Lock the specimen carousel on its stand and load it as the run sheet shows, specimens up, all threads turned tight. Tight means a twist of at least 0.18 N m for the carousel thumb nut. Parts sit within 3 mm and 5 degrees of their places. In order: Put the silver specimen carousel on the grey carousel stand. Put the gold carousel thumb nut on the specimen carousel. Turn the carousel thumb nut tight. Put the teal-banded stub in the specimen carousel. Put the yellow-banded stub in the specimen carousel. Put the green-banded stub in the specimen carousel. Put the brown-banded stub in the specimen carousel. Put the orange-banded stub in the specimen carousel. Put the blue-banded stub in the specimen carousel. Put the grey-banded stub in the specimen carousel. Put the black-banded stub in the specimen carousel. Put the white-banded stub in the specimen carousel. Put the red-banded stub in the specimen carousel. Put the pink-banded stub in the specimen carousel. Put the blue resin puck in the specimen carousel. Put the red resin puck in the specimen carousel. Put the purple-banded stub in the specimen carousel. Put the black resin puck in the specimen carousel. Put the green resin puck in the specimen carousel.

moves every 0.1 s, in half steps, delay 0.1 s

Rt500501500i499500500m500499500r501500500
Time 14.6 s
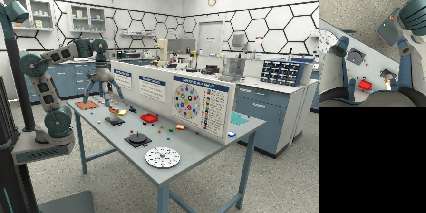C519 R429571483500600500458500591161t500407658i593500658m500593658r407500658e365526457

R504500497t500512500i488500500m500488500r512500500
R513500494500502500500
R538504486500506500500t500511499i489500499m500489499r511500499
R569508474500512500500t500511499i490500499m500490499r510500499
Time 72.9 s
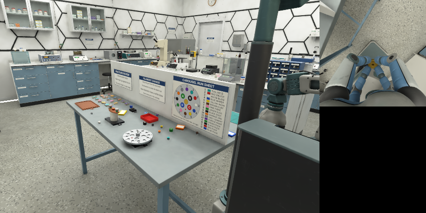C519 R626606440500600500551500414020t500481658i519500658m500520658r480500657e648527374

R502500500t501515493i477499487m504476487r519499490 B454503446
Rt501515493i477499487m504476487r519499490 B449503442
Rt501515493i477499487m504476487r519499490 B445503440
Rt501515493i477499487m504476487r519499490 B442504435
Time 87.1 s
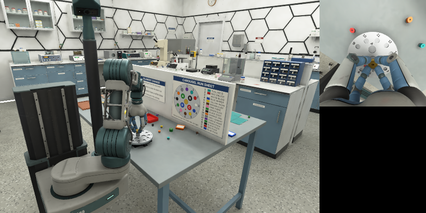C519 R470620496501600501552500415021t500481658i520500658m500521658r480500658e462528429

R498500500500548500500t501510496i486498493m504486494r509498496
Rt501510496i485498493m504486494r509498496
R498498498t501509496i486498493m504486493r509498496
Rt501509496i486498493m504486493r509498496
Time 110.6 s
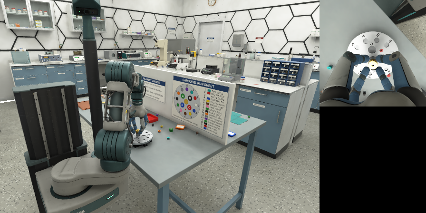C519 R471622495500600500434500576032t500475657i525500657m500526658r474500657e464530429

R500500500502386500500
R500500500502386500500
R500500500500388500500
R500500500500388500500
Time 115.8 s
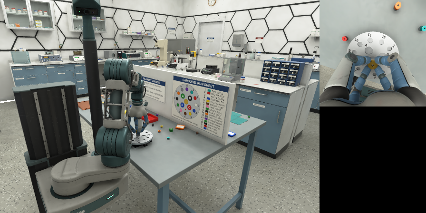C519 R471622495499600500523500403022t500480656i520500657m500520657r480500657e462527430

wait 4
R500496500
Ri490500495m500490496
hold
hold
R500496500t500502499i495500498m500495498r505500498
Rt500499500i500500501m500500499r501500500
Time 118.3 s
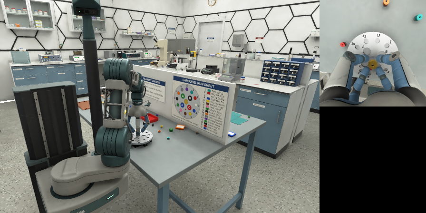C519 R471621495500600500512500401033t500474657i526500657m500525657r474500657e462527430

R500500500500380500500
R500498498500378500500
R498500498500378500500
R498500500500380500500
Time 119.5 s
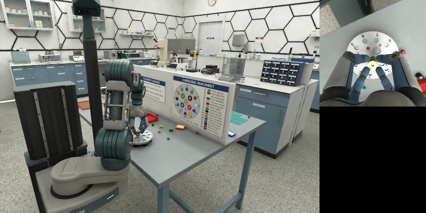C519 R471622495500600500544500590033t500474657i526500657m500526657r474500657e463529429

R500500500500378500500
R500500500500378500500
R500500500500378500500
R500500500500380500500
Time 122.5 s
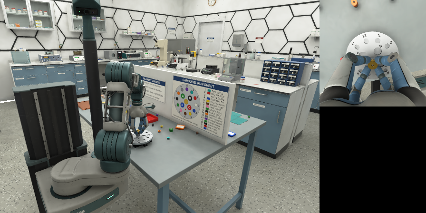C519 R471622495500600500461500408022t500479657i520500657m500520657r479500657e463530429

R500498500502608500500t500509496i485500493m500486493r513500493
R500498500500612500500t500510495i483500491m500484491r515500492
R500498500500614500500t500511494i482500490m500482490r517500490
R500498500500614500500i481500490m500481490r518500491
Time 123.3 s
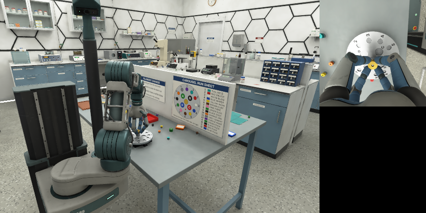C519 R470622495500600500407500536021t500480656i520500657m500520656r480500656e463530429

R500498500500614500500
R500498500500612500500
R500496500500612500500
R500496500500614500500
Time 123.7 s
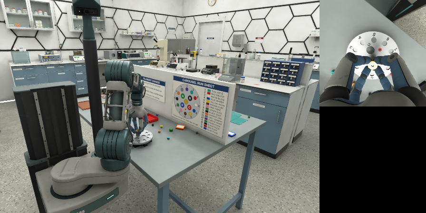C519 R471622495500600500454500589021t500480656i520500656m500519656r480500656e463529429

R500498500500614500500e502504498
R500498500500612500500
R500496500500612500500t500507497i488500494m500488494r512500494
R500498500500610500500t500508497i486500494m500487494r513500494
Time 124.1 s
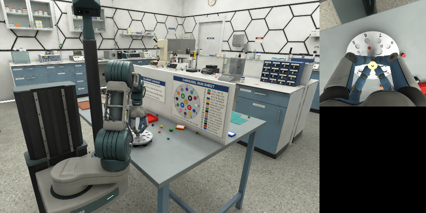C519 R471622495500600500543500590021t500480656i520500657m500519656r480500656e463530429

R500500500500500500500t500509496i484500492m500485492r515500492
hold
hold
Rr515499492
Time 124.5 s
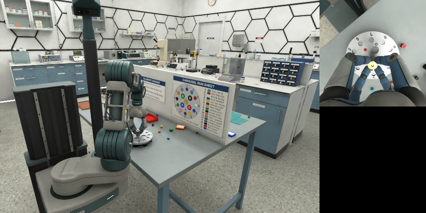C519 R471622496500600500561500579021t500480656i520500657m500519656r480500656e463529430

hold
hold
R500500500500508500500t500517491i474499484m500475485r525499485
R500500500500522500500t500520489i469499480m500470481r530499481
R500498500500530500500t500520489i469499480m500469480r531499480
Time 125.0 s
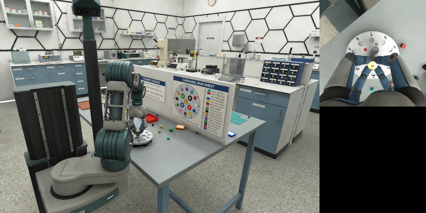C519 R471622496500600500562500579021t500480656i520500657m500519656r480500656e463529430

R500498500500534500500i469499480r531499480
R500498500500536500500t500518491i472499483m500472483r528499483
R500498500500536500500t500520489i469499480m500469480r531499480
R500498500500536500500i469499480r531499480
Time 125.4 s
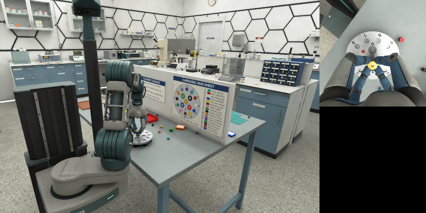C519 R471622496500600499579500561020t500480656i519500656m500519656r480500656e463529430

R500498500500536500500i469499480r531499480
R500498500500532500500i469499480r531499480
R498498500500522500500
R498498500500516498500
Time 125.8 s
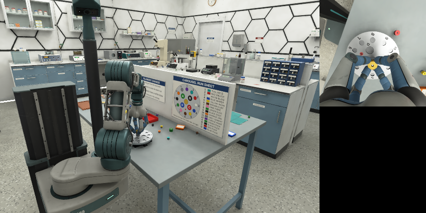C519 R471622495500600499591501541020t500480656i519500656m500519656r480500656e463529430

R500498500500514498500
R500498500500514500500
R500498500500514500500
R500498500500514500500
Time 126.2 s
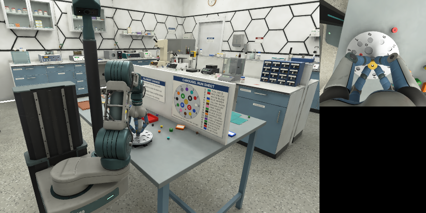C519 R471622495500600499595500532020t500480656i519500656m500519656r480500656e463529430

R500498500500514500500
R500498500500516500500
R500498500500516500500i469499480r531499480
R500498500500514500500i469499480r531499480
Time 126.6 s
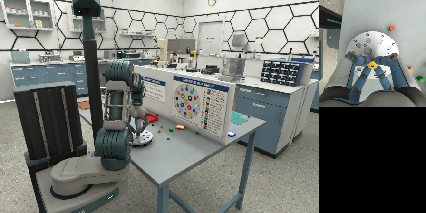C519 R471622495500600499597500524020t500480656i519500656m500519656r480500656e463529430

R500498500500514500500i469499480r531499480
R500498500500516500500i469499480r531499479
R500498500500516500500i469499480r531499479
R500498500500514500500i469499480r531499479
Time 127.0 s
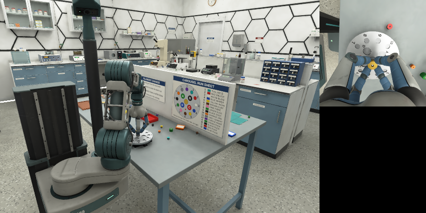C519 R471622495500600499599500515020t500480656i519500656m500519656r480500656e463529430

R498498500500514500500i469499480r531499480
R498498500500516500500i469498480r531498480
R500498500500516500500i469498480r531498479
R500498500500512500500i469498480r531498479
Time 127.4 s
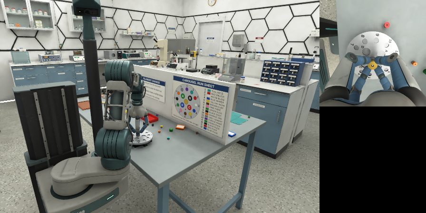C519 R471622495500600499600500508020t500480656i519500656m500519656r480500656e463529430

Ri469498480r531498479
Ri469498480r531498479
Ri469498480r531498479
Ri469498480r531498479
Ri469498480r531498479
Ri469498480r531498479
Ri469498480r531498479
R498496500i469498480r531498479
Ri469498480r531498479
Ri469498480r531498479
Ri469498480r531498479
R498496500500506500500i469498480r531498479
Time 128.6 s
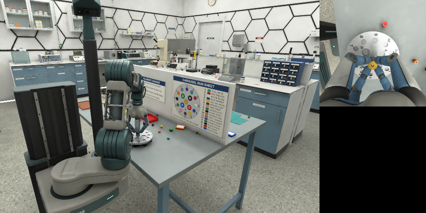C519 R471622495500600499600500503020t500480656i519500656m500519656r480500656e463529430

R500496500500518500500i469498480r531498479
R500496500500526500500i469498480r531498479
R498496500502520500500i469498480r531498479
Ri469498480r531498479
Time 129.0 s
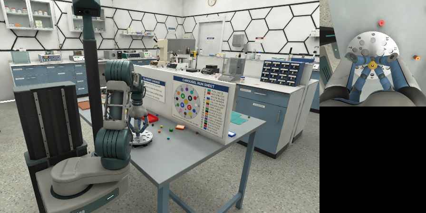C519 R471622495500600499600500493020t500480656i519500656m500519656r480500656e463529430

R498496500500504500500i469498480m499469480r531498479
R500500500500500500500i469498480m499469480r531498479
Ri469498480m499469480r531498479
Ri469498480r531498479
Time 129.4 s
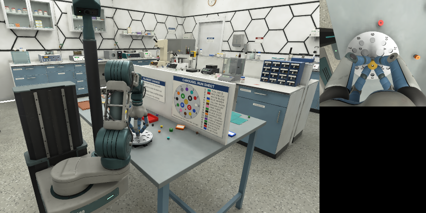C519 R471622495500600500600500492020t500480656i519500656m500519656r480500656e463529430

Ri469498479m499469480r531498479
Ri469498479r531498479
Rt500519490i470498481m499471481r530498480
Rt500509495i485499492m500485492r515499492
Rt500499500i501500500m500501500r499500500
Rt500498500i502500500m500502500r498500500
Rt500497500i503500500m500503500r497500500
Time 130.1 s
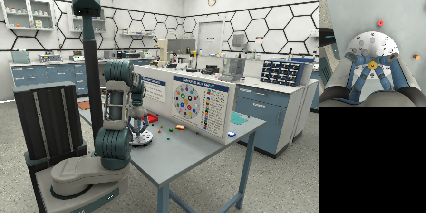C519 R471622495500600500600500492023t500479656i521500657m500521657r479500656e463529430

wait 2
Ri502500500m500502500
Rt500498501i503500501m500503501r498500501
Ri503500501m500503501r497500501
Rt500498501
Ri502500500m500502500
Rt500499500
Ri501500500m500501500
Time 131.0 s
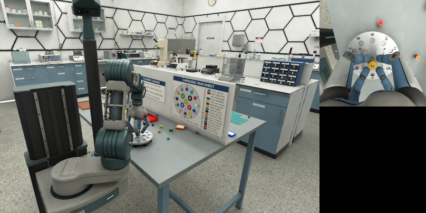C519 R471622495500600500600500491034t500474657i526500657m500526657r474500657e463529430

Rt500499500
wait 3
R498492498t500504500i496500500m500496500r504500500
R500480498
R502464500t500504500i495500500m500496500r504500500
R506456501i498500500r501500500
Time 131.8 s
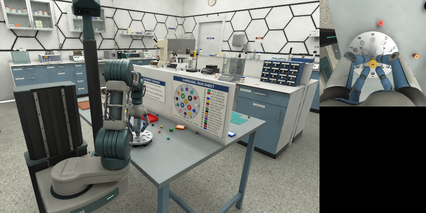C519 R471620495500600500600500491028t500477657i524500657m500524657r477500657e463528429

R525466502t500505498i491500497m500491497r509500497
R551482504t500502500i498500500m500498500r502500500
R584494502t500507497i489500495m500489495r511500495
R606498503t500500501i502500501m500502501r498500501
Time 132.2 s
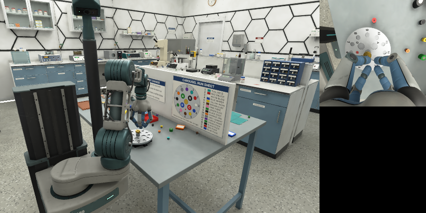C519 R476614496500600500600500491019t500480656i518500656m500518656r482500656e464528428

R620500504t500504498i493500497m500493497r507500497
R623502506t500496502i505500503m500505503r495500503
R616500505t500503499i495500498m500496498r504500498
R604502503t500497502i505500503m500505503r495500503
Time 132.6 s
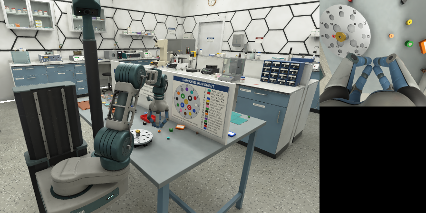C519 R503614497499600500600501491015t500482656i516500656m500516655r484500655e473532432

R578510503
R547518502
R521522503i503500501
R504522501
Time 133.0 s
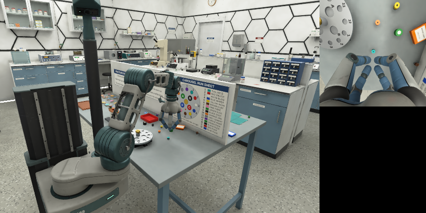C519 R517615497499600500600501491020t500480657i519500657m500519657r481500657e481537437

R498514498m500501500r499500500
hold
hold
R500500500
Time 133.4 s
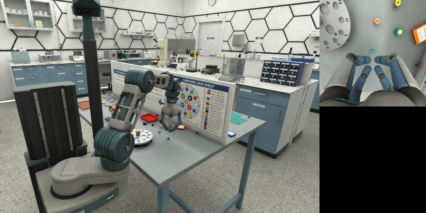C519 R518618497500600500600500491021t500480657i520500658m500520658r480500658e481537437

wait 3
R495504505
R489514510
R488532514
R490548512
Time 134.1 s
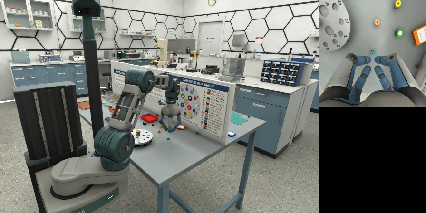C519 R517620498500600500600500491021t500480657i520500658m500520658r480500658e481538438

R493558507
R496556503
R500538500
R500520498
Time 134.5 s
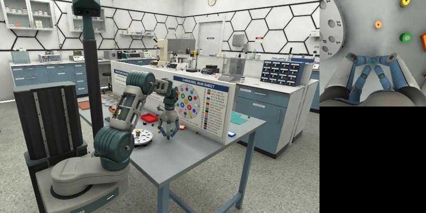C519 R516631500500600500600500491021t500480657i520500658m500520658r480500658e482541441

R500508498
hold
hold
hold
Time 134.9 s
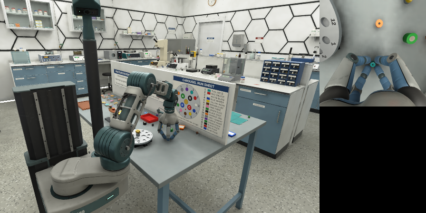C519 R516634500500600500600500491021t500480657i520500658m500520658r480500658e482541442

Rt500505500i494500500m500495500r505500500
hold
Rt500505500i494500500m500495500r505500500
Rt500505500i494500500m500495500r505500500
Rt500502499i496500498m500496498r504500498
R500500500t500505497i491500495m500492495r508500495
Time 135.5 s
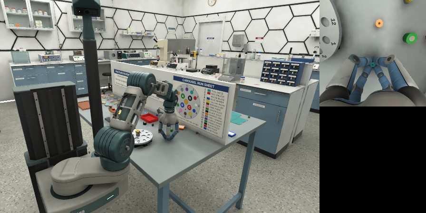C519 R516634500500600500600500491012t500485658i515500659m500516658r484500658e482541442

Rt500506496i490500493m500490494r510500494
Ri490500494m500491495
Rt500505497i491500495
hold
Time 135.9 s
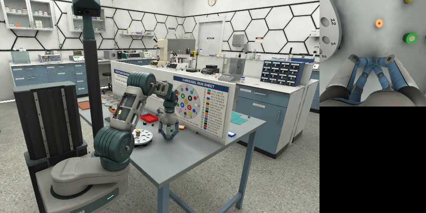C519 R516634500500600500600500491010t500486657i514500657m500515657r485500657e483541442

hold
R500492500
R496480499
R481456495500504498500
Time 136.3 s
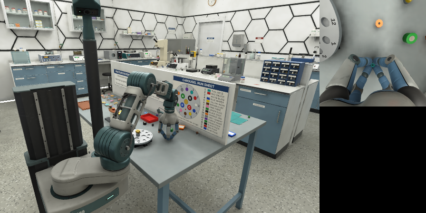C519 R516634500500600500600500491011t500485657i514500657m500515657r485500657e482541442

R460436488500508498500
R434432481500512500500
R417442473500516502500
R412464472498516502500
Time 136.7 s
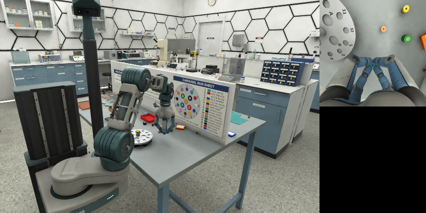C519 R508622498501600500599499485010t500486657i514500657m500515657r485500657e476535436

R421484475498514500500
R447496484498510500500
R472498492
R491500497500502502500
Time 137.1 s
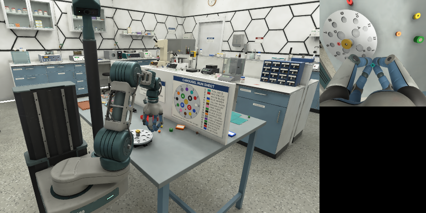C519 R492617493501600500597499476010t500486657i514500657m500515657r485500657e469529428

R498500498t500504498i492500496m500493496r507500496
Rt500503499i494500497m500494497r506500497
R500500500
B499500500
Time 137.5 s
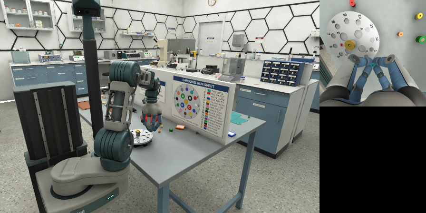C519 R491617492500600500597500475011t500485657i515500657m500515657r485500657e469529427

Ri493500497 B491500497
B479500492
B472500489
B476500490
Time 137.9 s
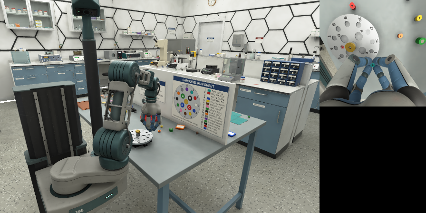C519 R489617495500600500596500474011t500485657i515500658m500515657r485500657e466529430

hold
hold
hold
hold
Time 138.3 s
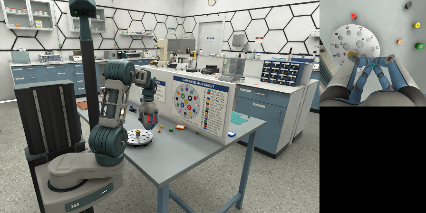C519 R487617498500600500596500472011t500485657i515500658m500515657r485500657e463529434

hold
hold
hold
R498506500
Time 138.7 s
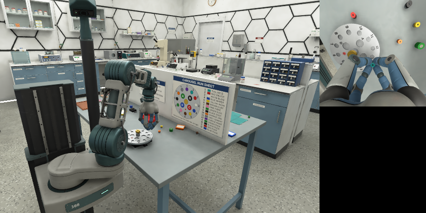C519 R487617498500600500596500472011t500485657i515500658m500515657r485500657e463529434

R498512500
R498524500
R500534500
R500530498
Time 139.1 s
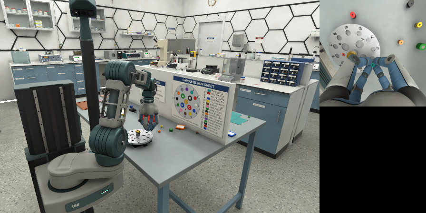C519 R486620498500600500596500472011t500485657i515500658m500515657r485500657e463530435

R500518500
R498508500
R500502500
hold
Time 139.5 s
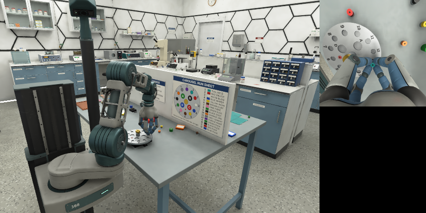C519 R486624498500600500596500472011t500485657i515500658m500515657r485500657e463530436

hold
R500500498
hold
Rm500495498r505500498
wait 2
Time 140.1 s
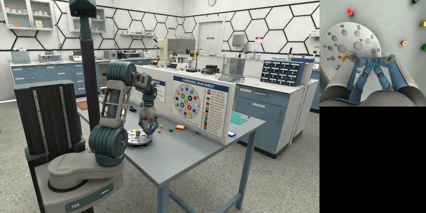C519 R486624498500600500596500472011t500485657i515500658m500515657r485500657e463530436

R498502500
R498506500
R498510500
R498512500
